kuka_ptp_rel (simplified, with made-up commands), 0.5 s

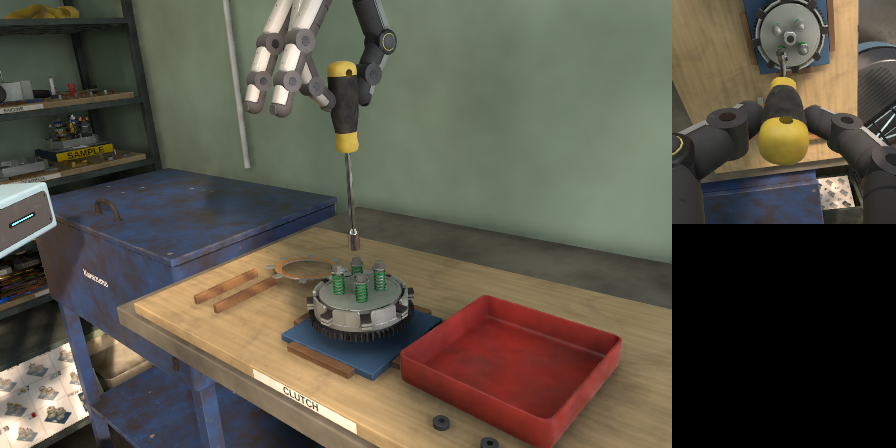R joints -17 19 -19 96 7 66 138, 694 24 326, 0 0 -100, -78 -63 0, 26, tips 0 -26 176, 30 100 175, 0 23 178, -30 100 175. Torso joints 498. Camera 723 -590 371, -7 94 -32, 100 5 -7

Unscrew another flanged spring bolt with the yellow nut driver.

PTP_REL {A1 -2.02, A2 0.42, A3 -2.31, A4 -0.10, A5 0.94, A6 -0.32, A7 24.80}
GRIP(11.5)
